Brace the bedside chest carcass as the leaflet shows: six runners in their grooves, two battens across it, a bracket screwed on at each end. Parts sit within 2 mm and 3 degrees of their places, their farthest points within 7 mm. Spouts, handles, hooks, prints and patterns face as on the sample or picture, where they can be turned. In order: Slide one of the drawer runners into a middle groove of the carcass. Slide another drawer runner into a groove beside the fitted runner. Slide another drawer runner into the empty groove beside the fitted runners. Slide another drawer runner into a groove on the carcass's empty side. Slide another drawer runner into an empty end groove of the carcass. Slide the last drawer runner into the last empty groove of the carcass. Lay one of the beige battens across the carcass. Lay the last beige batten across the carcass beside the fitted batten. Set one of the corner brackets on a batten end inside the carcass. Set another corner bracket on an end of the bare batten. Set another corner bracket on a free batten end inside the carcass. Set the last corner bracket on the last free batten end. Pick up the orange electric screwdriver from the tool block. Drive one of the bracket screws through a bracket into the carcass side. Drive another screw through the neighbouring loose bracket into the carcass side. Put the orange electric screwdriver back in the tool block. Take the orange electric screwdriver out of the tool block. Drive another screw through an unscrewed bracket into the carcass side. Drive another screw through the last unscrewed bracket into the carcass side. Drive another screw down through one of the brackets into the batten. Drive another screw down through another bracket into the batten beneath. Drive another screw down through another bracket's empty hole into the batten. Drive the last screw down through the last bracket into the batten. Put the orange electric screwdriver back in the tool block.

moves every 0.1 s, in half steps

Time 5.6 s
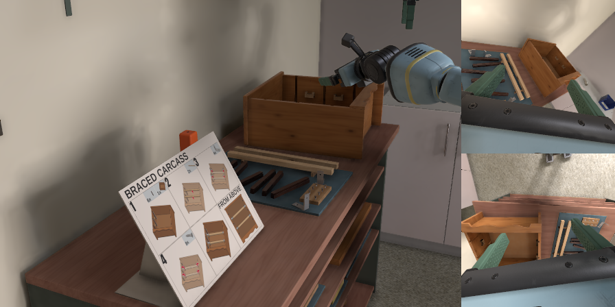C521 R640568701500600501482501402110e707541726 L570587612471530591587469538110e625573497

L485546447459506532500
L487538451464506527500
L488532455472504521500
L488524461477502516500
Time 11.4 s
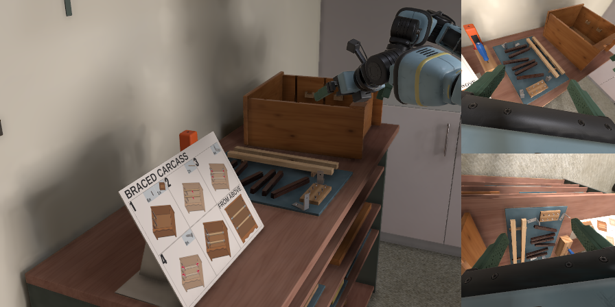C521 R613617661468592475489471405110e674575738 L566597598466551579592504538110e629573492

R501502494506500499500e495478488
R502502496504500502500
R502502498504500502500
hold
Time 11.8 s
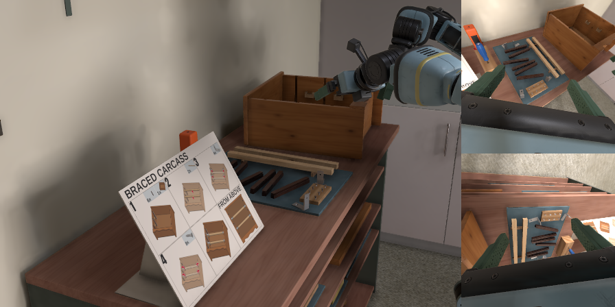C521 R614617660468592479489474404110e673572736 L567597598465551579592504538110e629573492

hold
hold
B502498499
B507494498
R498502502 B513488496
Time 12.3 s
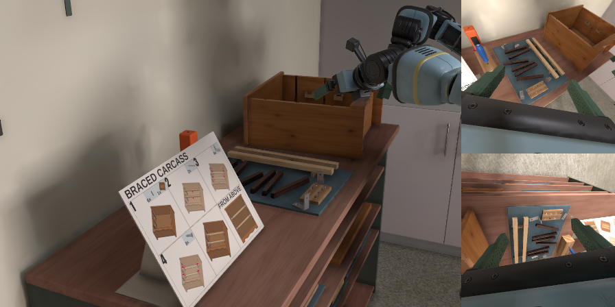C521 R613616662467592479488474404110e673572737 L565597600466551579593504538110e628573493

B519483494
B524479492
B528476491
B531472490
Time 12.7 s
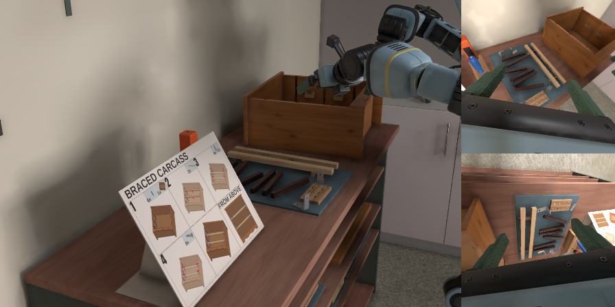C521 R605617676467592480486474404110e667572749 L556597616468551580594504535110e617573506

B534469488
B537466487
B539465487
B541464487
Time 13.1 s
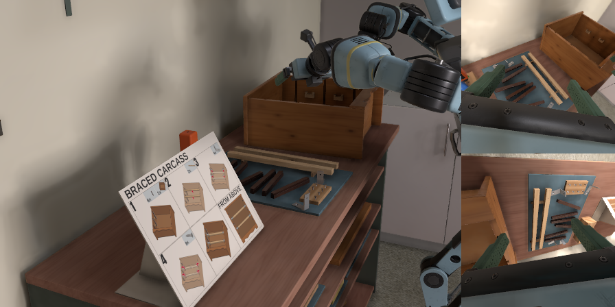C521 R594617698466592481482474405110e660572768 L543597640471551581595504532110e600573527

B541463487
B541463486
B540464486
B538466487
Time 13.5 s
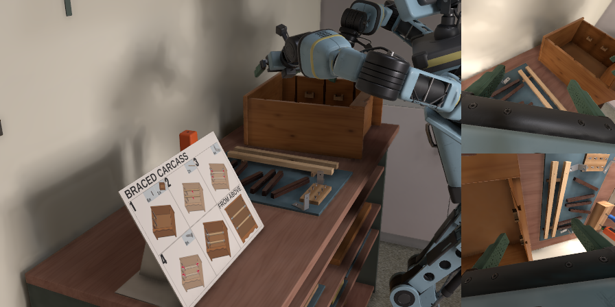C521 R583617723466592482478474406110e652572789 L530597667474551582596504527110e582573551

B535468489
B532471490
B529474490
B525478492
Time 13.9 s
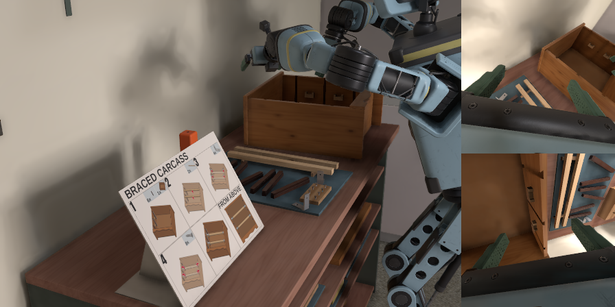C521 R576617742465592484475474407110e647572807 L521597688477551583597504524110e569573571

B520483494
B514487495
B509492496
hold
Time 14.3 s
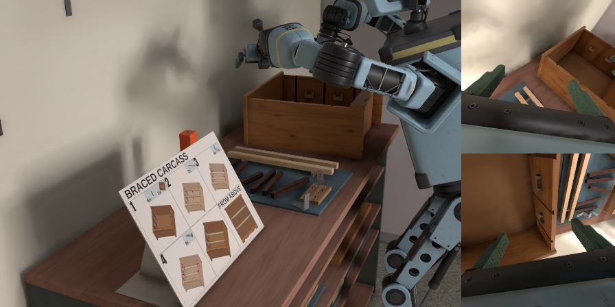C521 R573617750465592484474474407110e644572815 L517597696478551583597504523110e562573581

hold
hold
hold
hold
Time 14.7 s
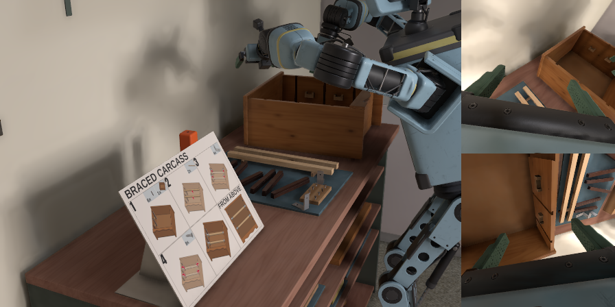C521 R573617749465592484474474407110e644572815 L517597695478551583597504523110e562573580

hold
hold
hold
L499514492492504503500
